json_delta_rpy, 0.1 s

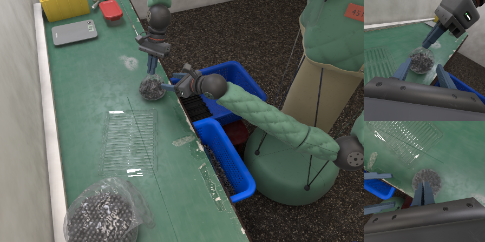R 365 -678 845, 41 -3 -91, -6 -100 0, 4. L 382 -587 840, -18 -91 -38, -98 19 0, 64. Camera 1107 -196 1614, -57 -27 -78, -42 91 -1

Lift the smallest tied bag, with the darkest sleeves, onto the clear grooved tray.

{"right": {"position": {"x": 1.0, "y": -0.1, "z": 0.0}, "grip": 0.02}, "left": {"position": {"x": 0.2, "y": -0.2, "z": -0.3}}}
